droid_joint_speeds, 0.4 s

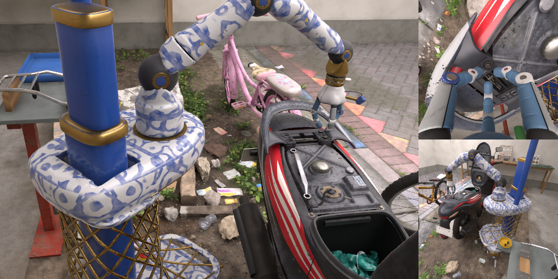R joints 36 48 0 79 0 54 165, 506 -327 84, -1 1 -100, -93 36 1, 24, tips 0 -20 147, 17 10 147, -17 10 147. Torso joints 478. Base. Camera -697 -799 705, 68 55 -49, 64 -77 3

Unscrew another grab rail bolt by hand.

[-0.02, 0.02, -0.05, -0.02, 0.04, 0.00, -0.03, 0.83, 0.000, 0.000, 0.000, 0.000, 0.000, 0.000, 0.000, 0.000, 0.000, 0.000, 0.000, 0.000, 0.000]
